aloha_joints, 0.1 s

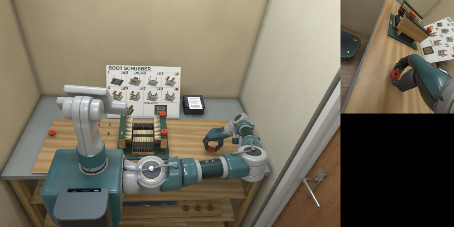R joints 108 85 -125 75 135 -73 -94, 425 -486 53, 0 0 -100, 34 94 0, 21, tips 15 31 124, 24 68 125, 5 65 124, -10 40 59, -21 40 53. Torso joints 683. Base. Camera -424 -153 996, 76 -9 -64, -6 -100 7
[1.887, 1.490, -2.181, 1.307, 2.348, -1.267, -1.632, 0.22, 0.015, 0.031, 0.124, 0.024, 0.068, 0.125, 0.005, 0.065, 0.124, -0.010, 0.040, 0.059, -0.021, 0.040, 0.053, 0.683, 0.000, 0.000, 0.000]

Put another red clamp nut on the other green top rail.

[1.908, 1.503, -2.158, 1.316, 2.324, -1.297, -1.603, 0.07, 0.017, 0.045, 0.119, 0.022, 0.059, 0.123, 0.006, 0.059, 0.122, -0.010, 0.041, 0.058, -0.021, 0.041, 0.051, 0.683, 0.000, 0.000, 0.000]
